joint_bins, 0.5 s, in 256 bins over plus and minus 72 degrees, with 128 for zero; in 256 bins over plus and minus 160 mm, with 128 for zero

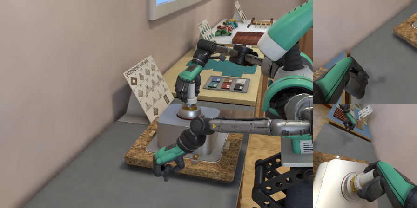R joints 103 47 -73 118 91 -70 15, 445 -28 1014, -1 0 -100, 52 85 0, 49, tips 14 15 124, 21 80 125, 4 79 125, -12 74 121, -28 76 109. L joints 62 113 -59 130 76 -43 36, 421 414 903, 1 0 -100, -100 -9 -1, 0, tips 22 -44 81, 17 -48 125, 6 -43 75, -10 -40 66, -22 -38 60. Torso joints 189. Base. Camera 168 1330 1513, 28 -89 -36, -95 -30 0

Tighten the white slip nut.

142 110 116 134 97 89 229 96 127 118 129 128 134 128 128 130 128 128 128 128 128 127 128 128 128 128 128 128 128 128 0 128 128 128 128 128 128 128 128 128 128 128 128 128 128 128 128 128 128 128
